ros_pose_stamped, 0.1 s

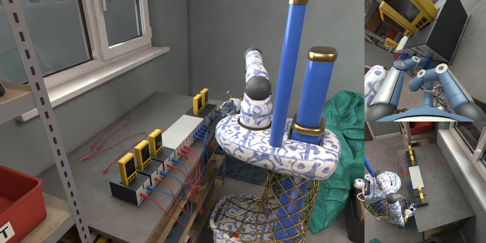R 326 -266 812, 62 76 -19, 2 -25 -97, 12, tips 0 -5 143, -18 -10 95, -5 16 147. Base. Camera -141 1097 1501, 42 -78 -47, -89 -46 -4
pose: {position: {x: 0.3259, y: -0.2659, z: 0.8115}, orientation: {x: -0.746, y: 0.193, z: -0.264, w: 0.580}}
gripper: {position: 0.0123}
thumb: {thumb_x: 0.0000, thumb_y: -0.0053, thumb_z: 0.1429}
index: {index_x: -0.0180, index_y: -0.0104, index_z: 0.0954}
middle: {middle_x: -0.0048, middle_y: 0.0156, middle_z: 0.1468}
base: {forward: 0.0000, left: 0.0000, turn_left: 0.000}

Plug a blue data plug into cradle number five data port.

pose: {position: {x: 0.3289, y: -0.2667, z: 0.8113}, orientation: {x: -0.747, y: 0.185, z: -0.274, w: 0.577}}
gripper: {position: 0.0156}
thumb: {thumb_x: 0.0000, thumb_y: 0.0141, thumb_z: 0.1293}
index: {index_x: -0.0182, index_y: -0.0104, index_z: 0.0957}
middle: {middle_x: 0.0043, middle_y: -0.0118, middle_z: 0.1353}
base: {forward: -0.0001, left: 0.0000, turn_left: 0.000}
